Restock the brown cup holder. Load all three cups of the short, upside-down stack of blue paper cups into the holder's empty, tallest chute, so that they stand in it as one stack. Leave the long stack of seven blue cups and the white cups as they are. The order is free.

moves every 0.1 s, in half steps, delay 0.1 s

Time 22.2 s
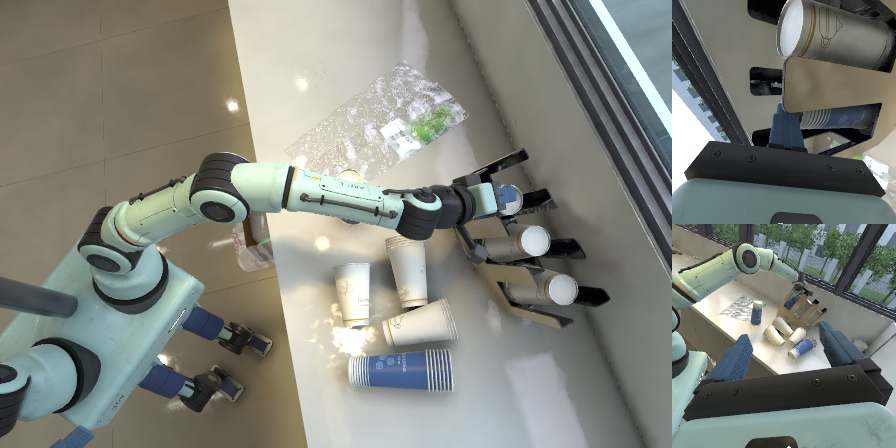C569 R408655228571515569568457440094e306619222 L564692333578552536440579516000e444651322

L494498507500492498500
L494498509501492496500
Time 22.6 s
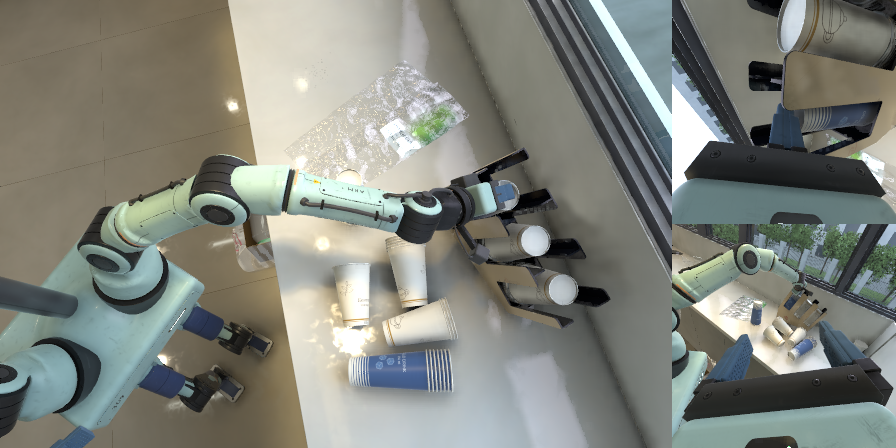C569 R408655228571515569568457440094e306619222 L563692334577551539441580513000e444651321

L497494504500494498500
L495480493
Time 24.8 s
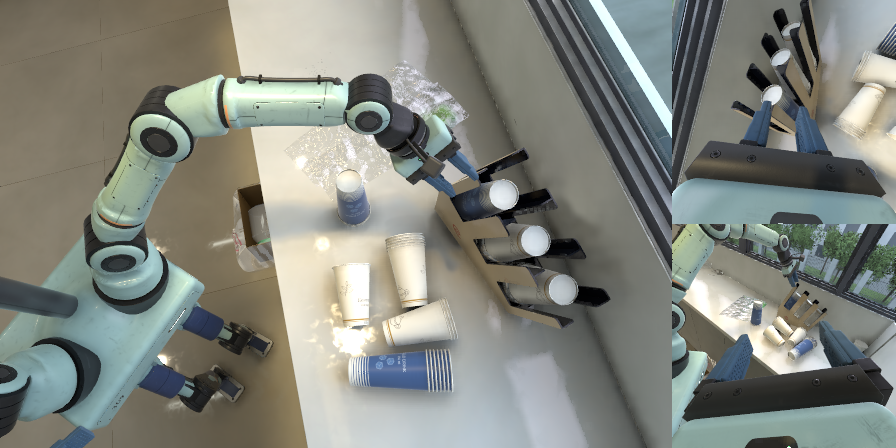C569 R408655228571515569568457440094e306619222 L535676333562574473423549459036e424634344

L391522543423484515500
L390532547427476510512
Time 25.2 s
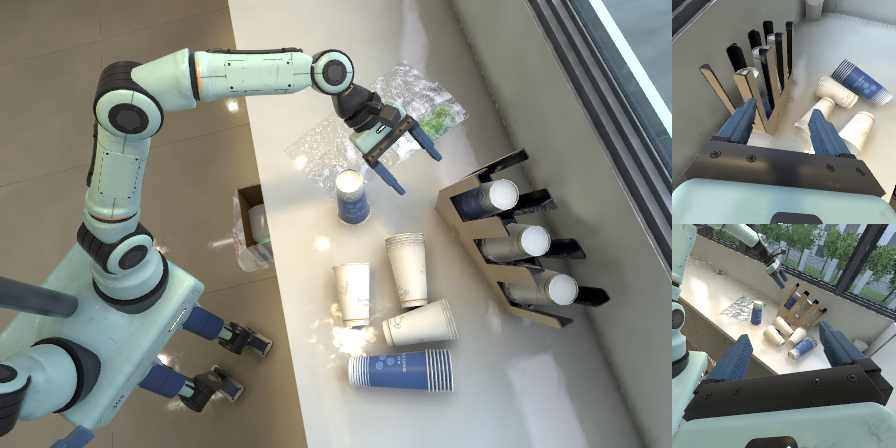C569 R408655228571515569568457440094e306619222 L517680339562561450427522436074e411627349

L401556553434478484500
L405560556437482477500
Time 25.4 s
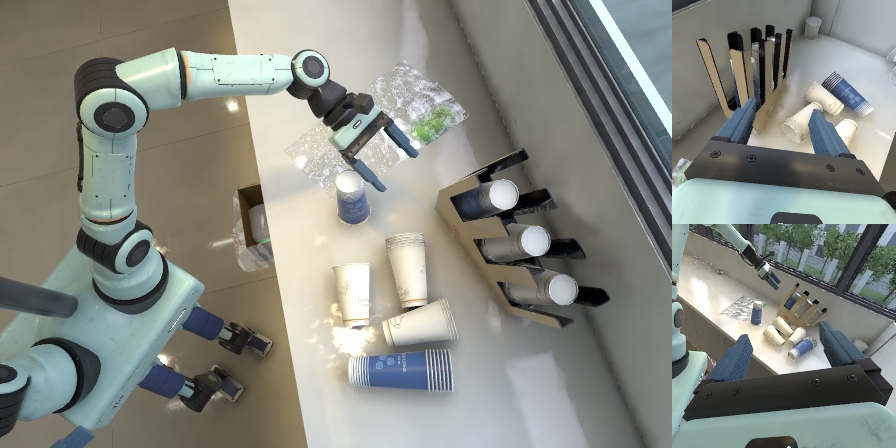C569 R408655228571515569568457440094e306619222 L509684343567549444432511428074e407625348

L407564557445486470500
L409568555453490468500
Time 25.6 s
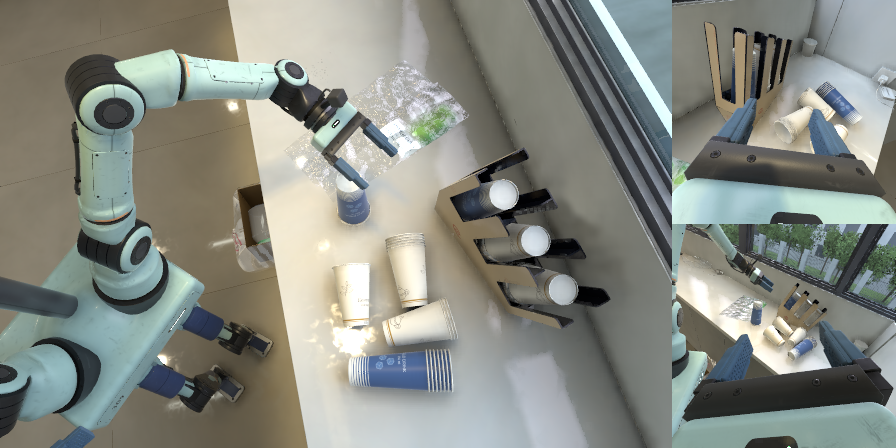C569 R408655228571515569568457440094e306619222 L501690348573534440436504424074e406626352

L414572550463494470500
L420572543471498472500
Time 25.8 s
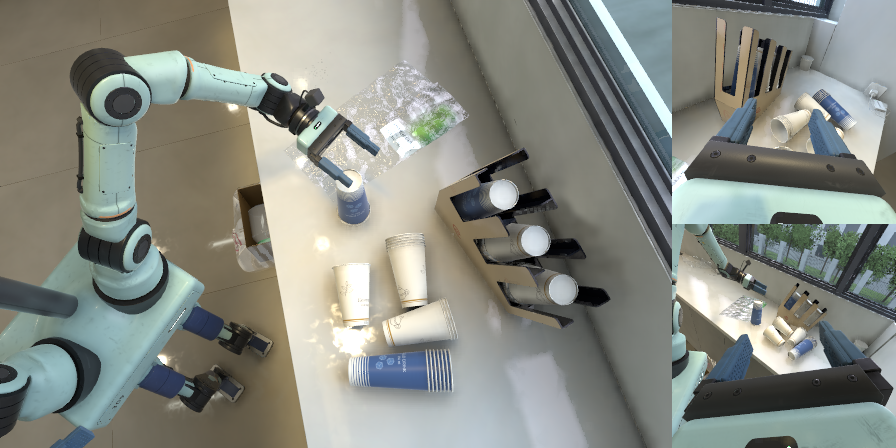C569 R408655228571515569568457440094e306619222 L494696352577520439438501422074e406630358

L434562535478500477500
L450548525485500483500
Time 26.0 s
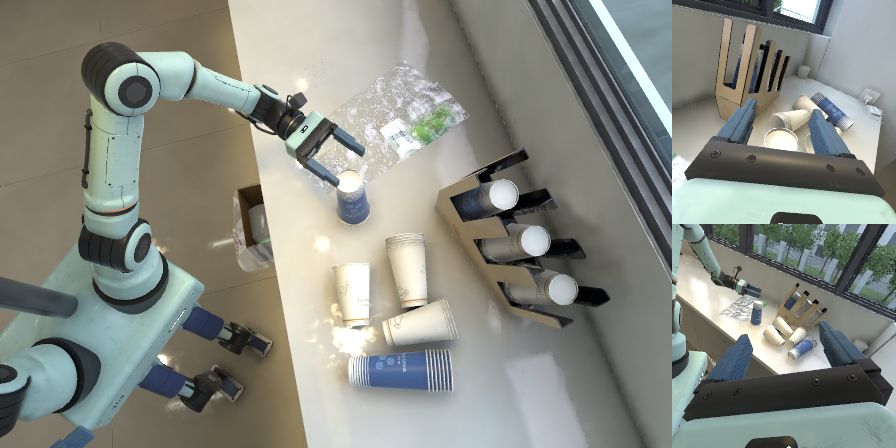C569 R408655228571515569568457440094e306619222 L487701355578509438438500422074e406635366

L471528514492500490500
L484514507
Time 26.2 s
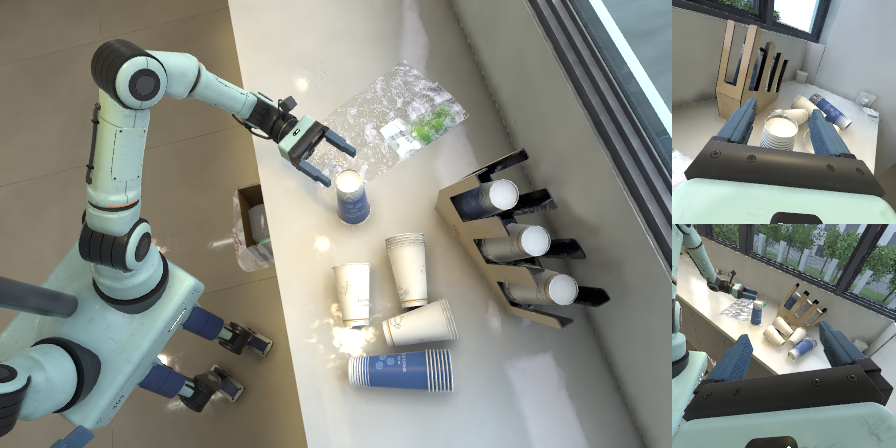C569 R408655228571515569568457440094e306619222 L484704357578504438438500421074e405639370

hold
hold
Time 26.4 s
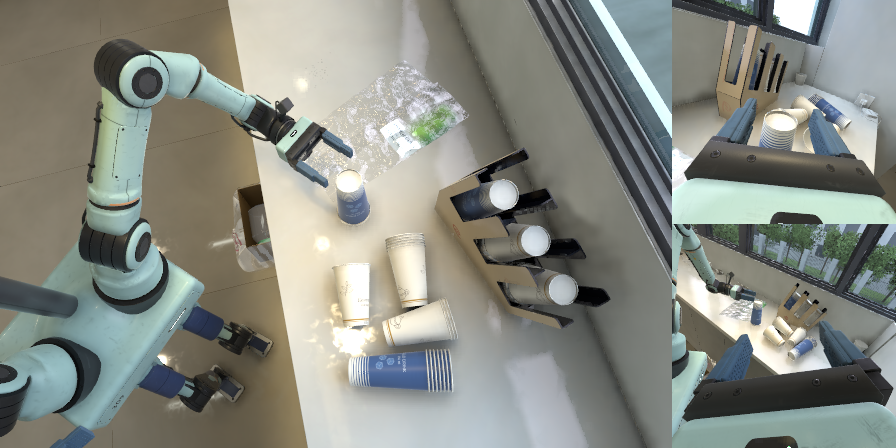C569 R408655228571515569568457440094e306619222 L484705357578504438438500421074e405639370

hold
hold
hold
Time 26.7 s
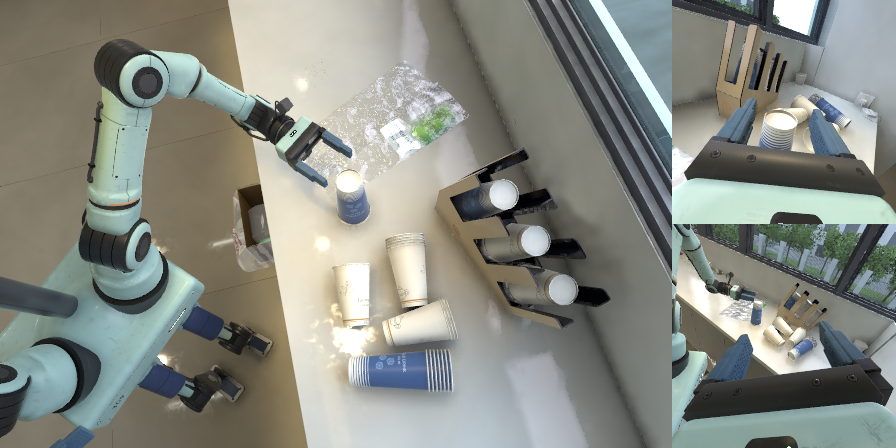C569 R408655228571515569568457440094e306619222 L483705357578504438438500422074e405639371

L510512492
L517526485
L524538480
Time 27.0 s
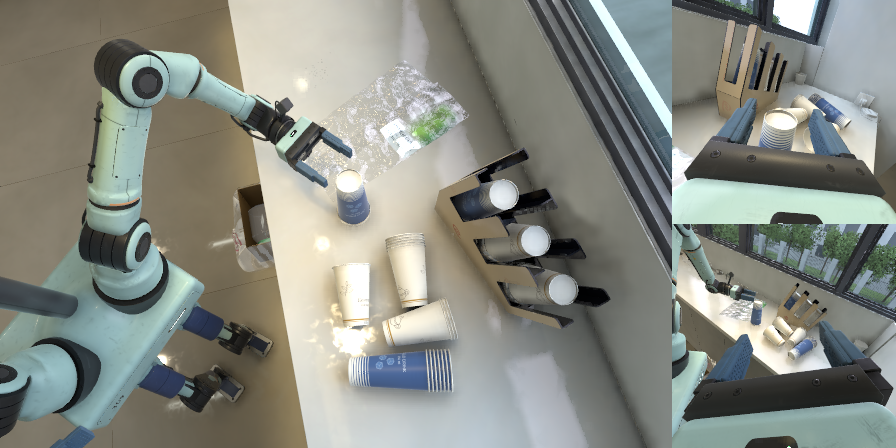C569 R408655228571515569568457440094e306619222 L484706356578504438438500422074e406640371

L527542479
L524536482
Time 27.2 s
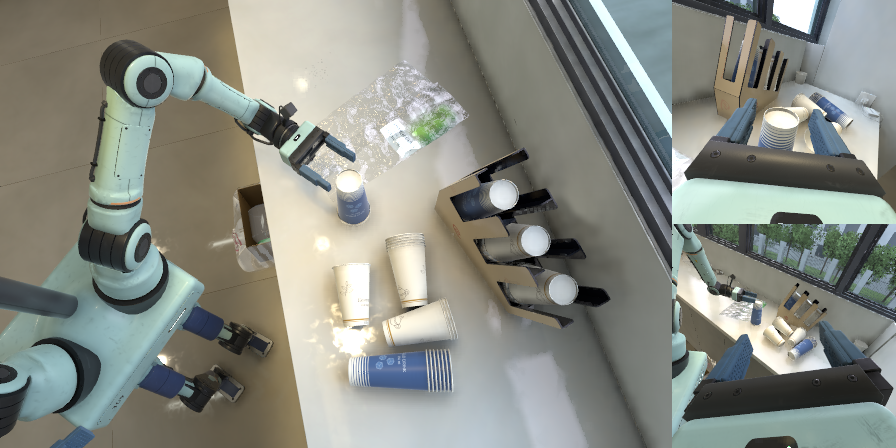C569 R408655228571515569568457440094e306619222 L486709355578504438438500422074e407643373

L517528485
L510516492500500500500
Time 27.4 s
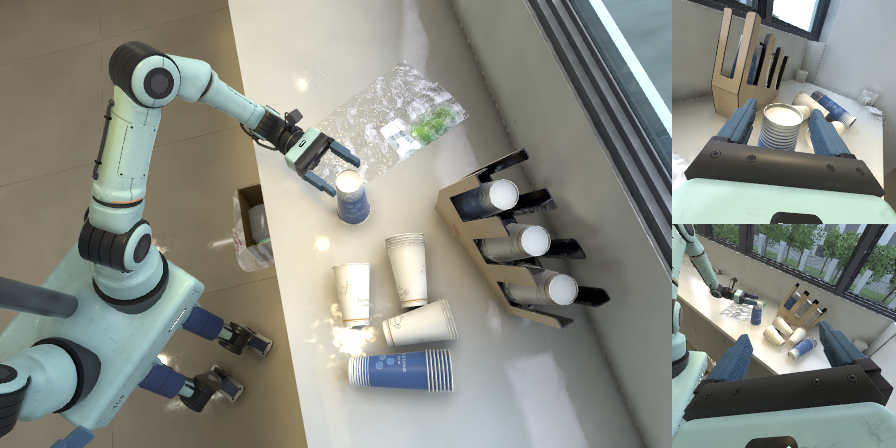C569 R408655228571515569568457440094e306619222 L488712353578504438438500422074e408645374

hold
hold
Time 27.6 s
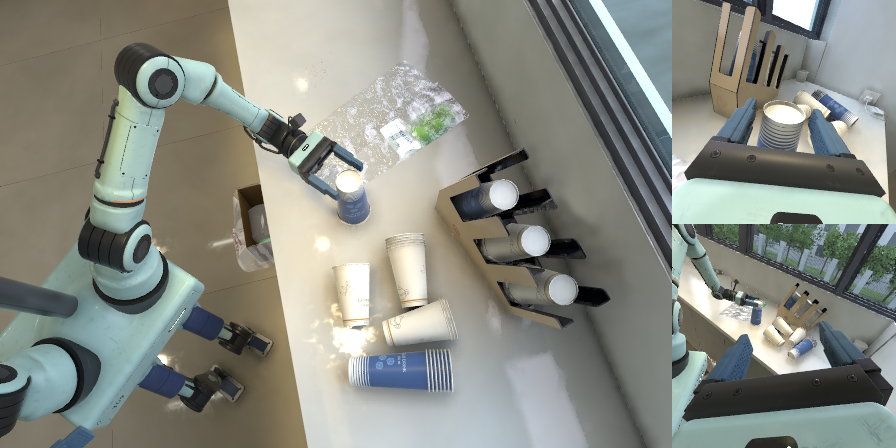C569 R408655228571515569568457440094e306619222 L489713353578504438438500422074e409646375

L500500500500500500478
hold
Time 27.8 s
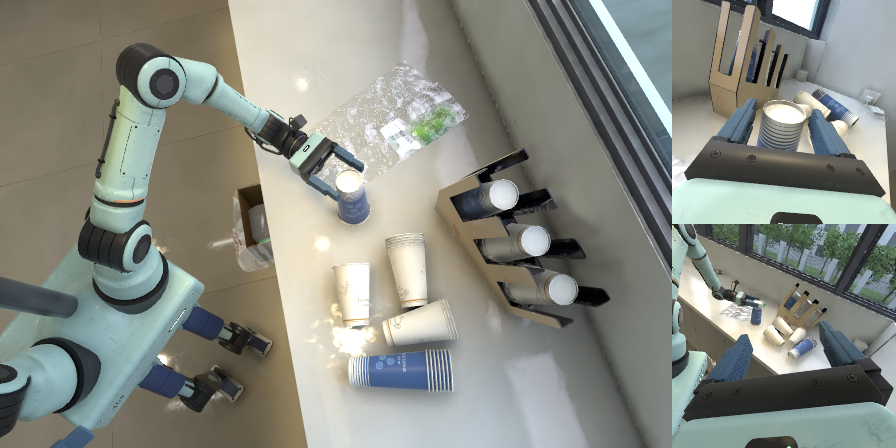C569 R408655228571515569568457440094e306619222 L489713353578504438438500422074e409646375

L500500500
hold
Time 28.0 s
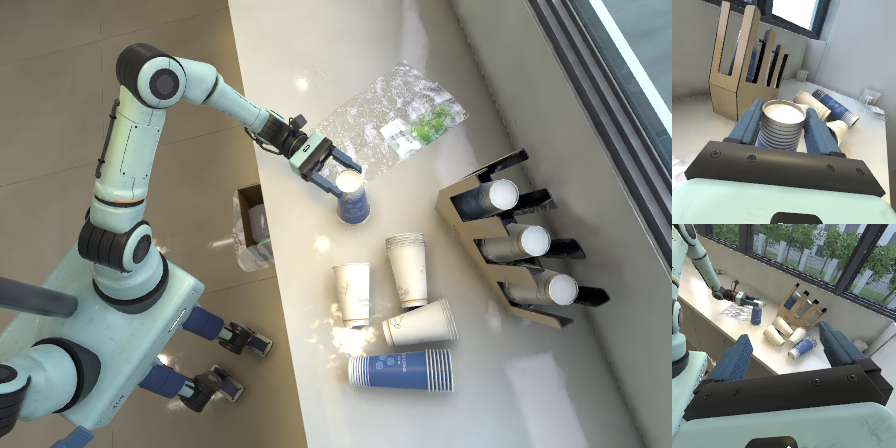C569 R408655228571515569568457440094e306619222 L489713353578504438438500422057e409646375

hold
L500500500500500500494
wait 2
L500490500
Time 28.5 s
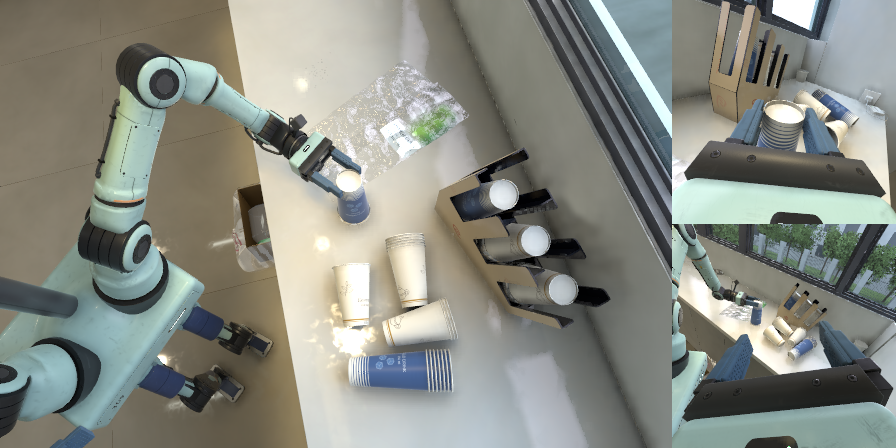C569 R408655228571515569568457440094e306619222 L489713353578504438438500422055e409646375

L500476500e491484492
L500460500
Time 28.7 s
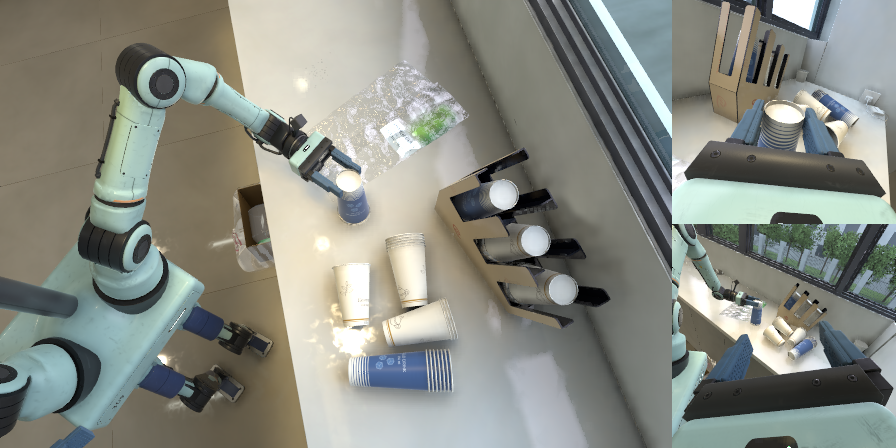C569 R408655228571515569568457440094e306619222 L489712353578504438438500422054e409645374

L500448500
L500446500
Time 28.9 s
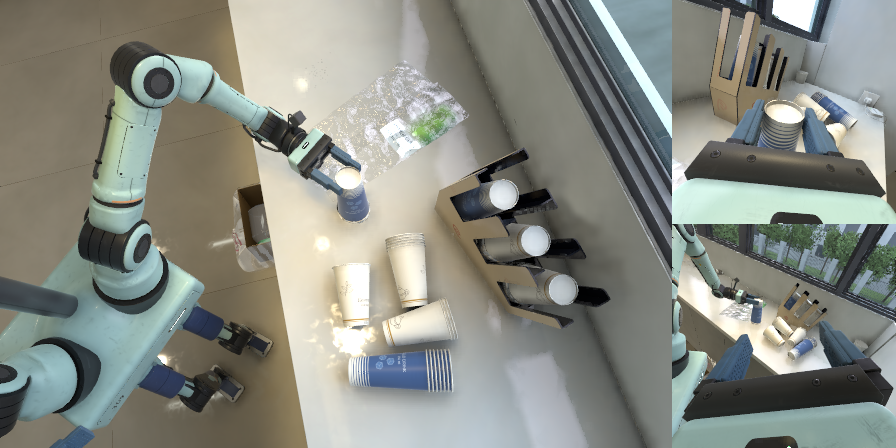C569 R408655228571515569568457440094e306619222 L489708353578504438438500422054e407642372

L500450500
L500466500
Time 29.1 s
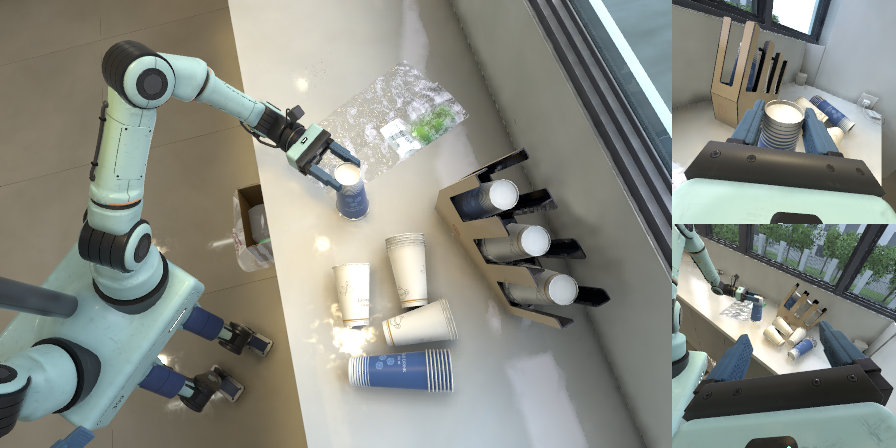C569 R408655228571515569568457440094e306619222 L489704353578504438438500422054e407639370

L500482500
hold
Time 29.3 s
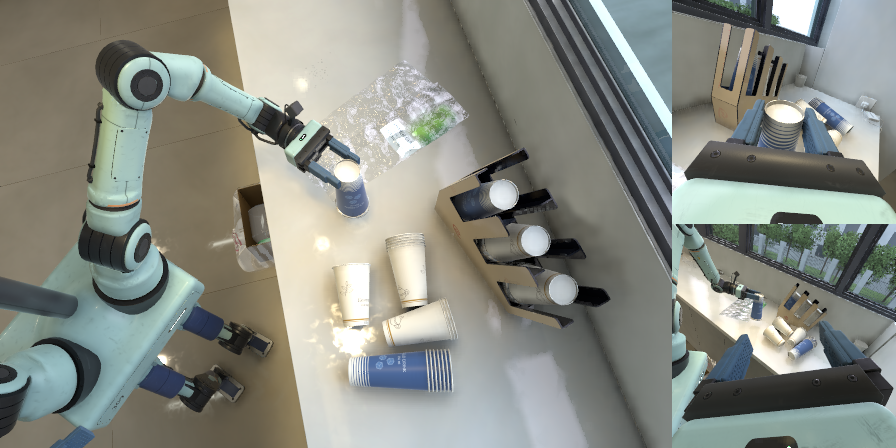C569 R408655228571515569568457440094e306619222 L489702353578504438438500422054e406638368

hold
hold
L500478500500500500494
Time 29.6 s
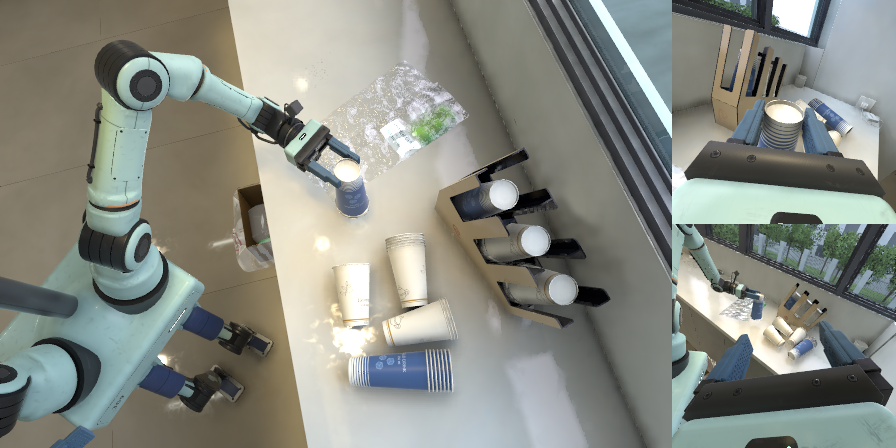C569 R408655228571515569568457440094e306619222 L489702353578504438438500422053e406638368

L502452500
L507420497502498498500
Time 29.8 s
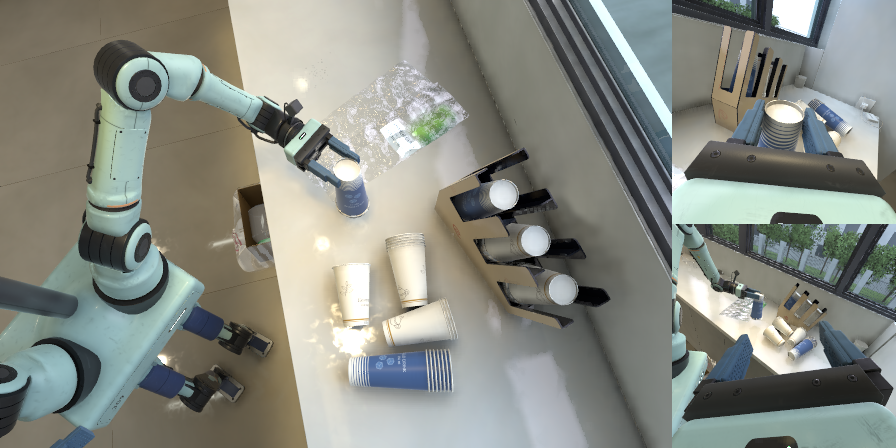C569 R408655228571515569568457440094e306619222 L489699353578504438438500422053e406636366

L514396493504496499500
L524380484504496499500
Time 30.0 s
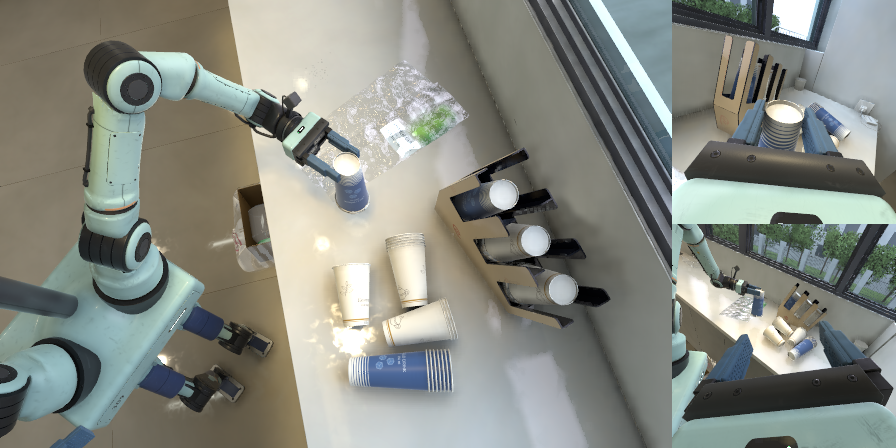C569 R408655228571515569568457440094e306619222 L490691352579504438438501421052e405631361

L535372479506494499500
L549374471506494499500
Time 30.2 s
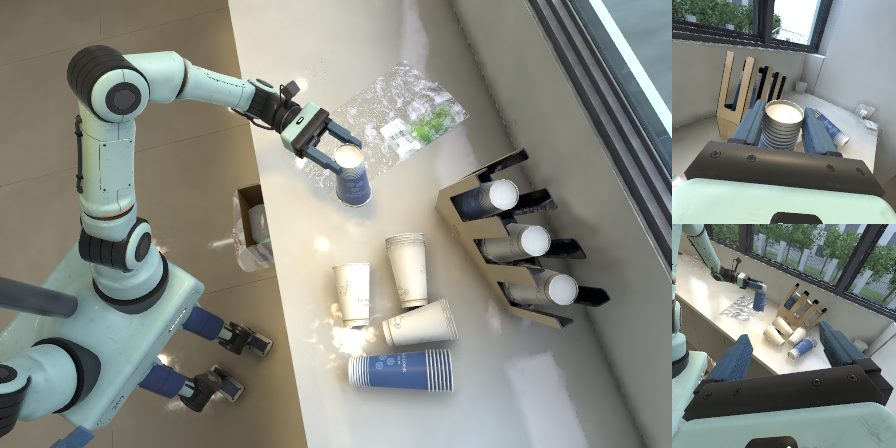C569 R408655228571515569568457440094e306619222 L492681351580505440440502420052e404626352

L560380465508492500500
L572386457508492500500
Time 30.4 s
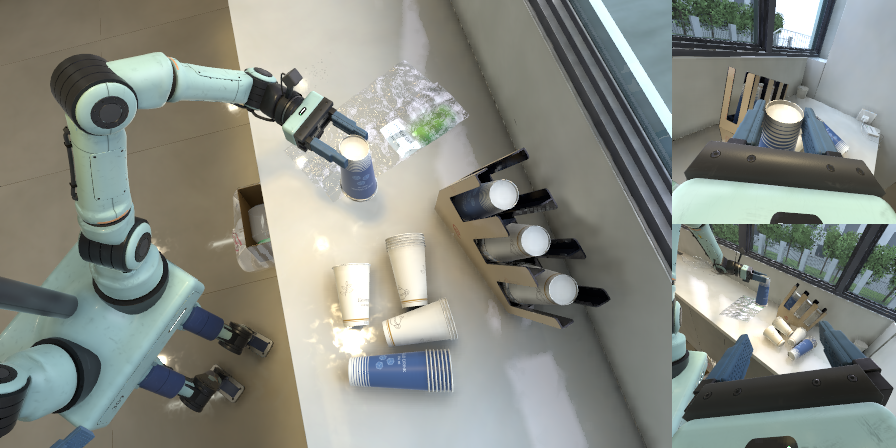C569 R408655228571515569568457440094e306619222 L497671348581507441441504419052e403622345

L579394453508490500500
L586402448508490500500
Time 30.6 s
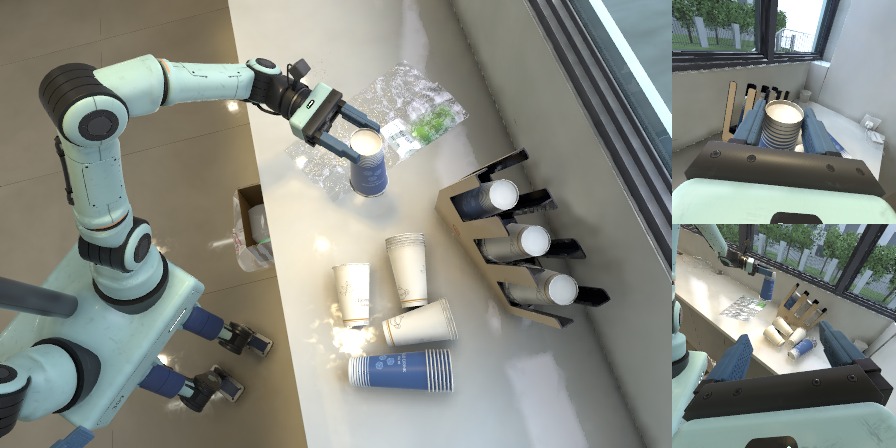C569 R408655228571515569568457440094e306619222 L503662345582508443443506418051e403620340

L590408447510490500500
L595416444510490500500
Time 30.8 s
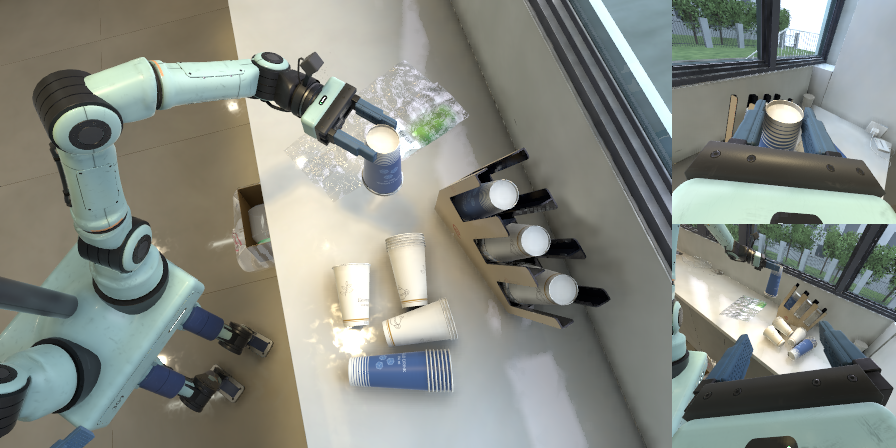C569 R408655228571515569568457440094e306619222 L511654340583510446445508417051e402619337

L600420441510490500500
L602424439510490500500
